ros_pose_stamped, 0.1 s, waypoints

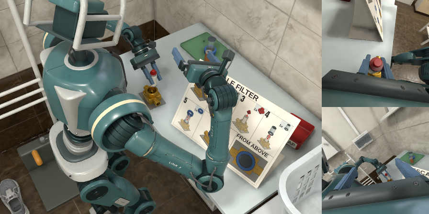R 324 -160 448, 21 97 -12, 91 -24 -33, 110. L 334 92 115, 11 -73 -68, -99 -13 -1, 29. Base. Camera -161 -798 1134, 33 56 -76, 87 -50 0
right_pose: {position: {x: 0.3239, y: -0.1603, z: 0.4480}, orientation: {x: -0.653, y: -0.364, z: -0.441, w: 0.496}}
right_gripper: {position: 0.1100}
left_pose: {position: {x: 0.3342, y: 0.0925, z: 0.1151}, orientation: {x: 0.688, y: -0.605, z: 0.305, w: 0.259}}
left_gripper: {position: 0.0287}
base: {forward: 0.0000, left: 0.0000, turn_left: 0.000}

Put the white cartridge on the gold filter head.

right_pose: {position: {x: 0.3239, y: -0.1603, z: 0.4472}, orientation: {x: -0.653, y: -0.364, z: -0.441, w: 0.496}}
left_pose: {position: {x: 0.3215, y: 0.0860, z: 0.1092}, orientation: {x: 0.686, y: -0.608, z: 0.304, w: 0.260}}
left_gripper: {position: 0.0196}
base: {forward: -0.0001, left: 0.0003, turn_left: 0.000}
